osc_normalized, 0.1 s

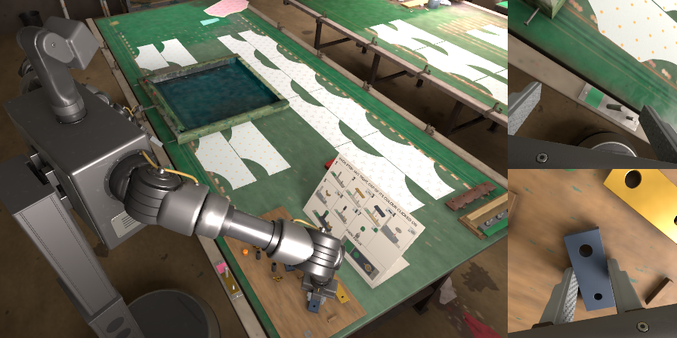R 408 -520 784, 0 0 -100, 43 -90 0, 34. L 429 426 939, 50 -18 -85, 0 -98 20, 110. Base. Camera -140 -758 1960, 51 50 -70, 69 -72 -1

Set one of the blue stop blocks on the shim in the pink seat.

[-0.001, -0.001, 0.114, 0.000, 0.001, 0.016, 1.00, 0.000, 0.000, 0.000, 0.000, 0.000, 0.000, -1.00, 0.000, 0.000, 0.000]
